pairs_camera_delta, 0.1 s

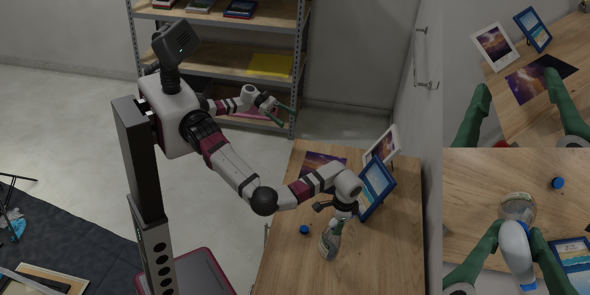R 373 250 1512, 1 68 73, 14 -73 67, 32. L 283 -127 2016, 77 54 -34, -63 58 -52, 78. Camera 2242, -3 -76 -65

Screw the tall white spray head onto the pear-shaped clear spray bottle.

R: position x=-3 y=+36 z=-20 rotation rx=-4.8 ry=+3.7 rz=+2.1 grip=-32 | L: position x=+0 y=+0 z=+0
